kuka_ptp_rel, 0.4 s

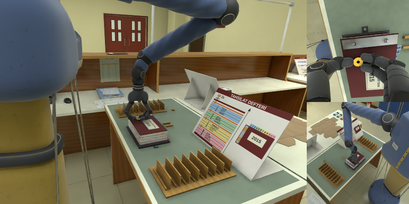R joints 61 79 -110 134 -55 -36 -142, 326 -425 882, 0 0 -100, 11 -99 0, 17, tips 0 -22 158, 15 16 160, -15 19 160. Torso joints 921. Base. Camera -664 -379 1333, 94 -12 -33, -12 -99 3

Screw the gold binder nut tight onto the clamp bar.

GRIP(37.2)
SET_thumb({thumb_x 0.0, thumb_y -6.8, thumb_z 1.0})
SET_index({index_x 0.0, index_y 10.9, index_z 0.0})
SET_middle({middle_x 0.0, middle_y 8.9, middle_z 0.0})
